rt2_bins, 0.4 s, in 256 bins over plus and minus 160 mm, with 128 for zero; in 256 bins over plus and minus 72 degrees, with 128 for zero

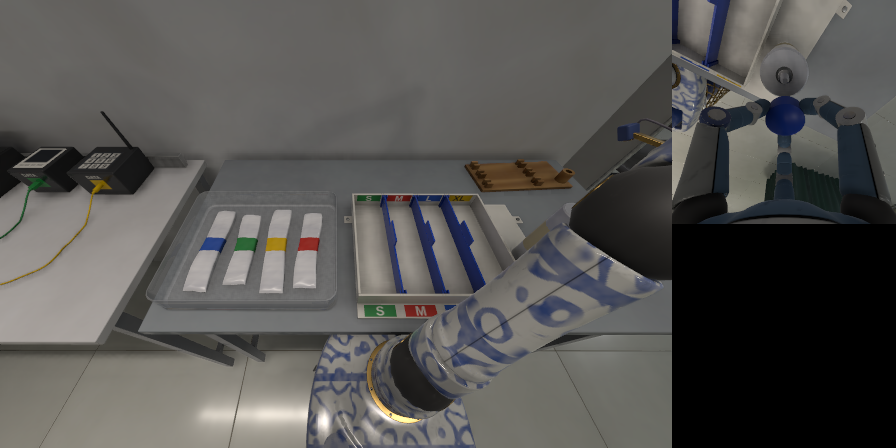R 298 -389 253, 0 0 -100, 0 -100 0, 37, tips 0 -26 146, 24 14 146, -22 14 145. Base. Head 0 52. Camera 16 151 569, 62 0 -78, 0 -100 0

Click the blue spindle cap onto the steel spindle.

0 134 131 127 128 128 128 215 128 128 128 128 128 128 128 128 128 128 128 128 128 128
